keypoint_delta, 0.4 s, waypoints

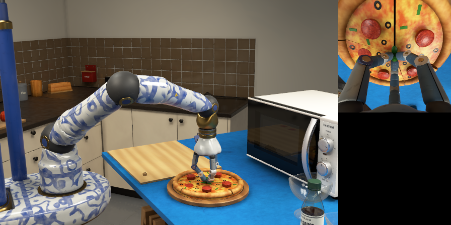R 122 536 1321, 1 100 0, 98 -1 -19, 6, tips 0 -12 145, 10 6 145, -9 5 145. Base. Camera 579, 0 22 97, 100 2 0

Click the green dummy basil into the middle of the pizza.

R502515501486501500511501495t500522487i473483478m528483477 B500500500
